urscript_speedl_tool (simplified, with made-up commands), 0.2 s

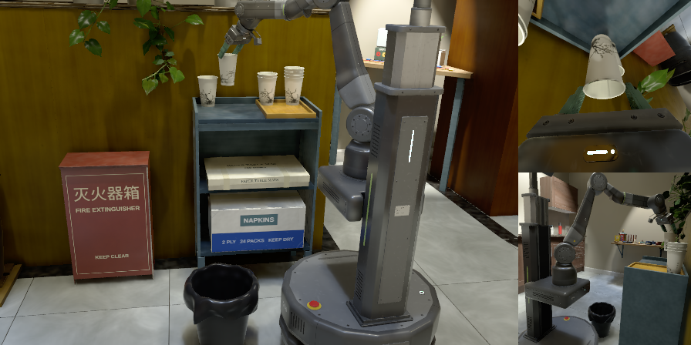R -119 236 2024, -49 79 37, -61 0 -79, 75. Base. Camera 1229, 1 35 94, 100 -3 0

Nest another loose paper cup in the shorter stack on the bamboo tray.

speedl(in_tool([-0.009, -0.138, -0.153, 0.07, 0.00, 0.08]), a=5)
rq_move(81)
set_base([0.000, 0.000, 0.00])
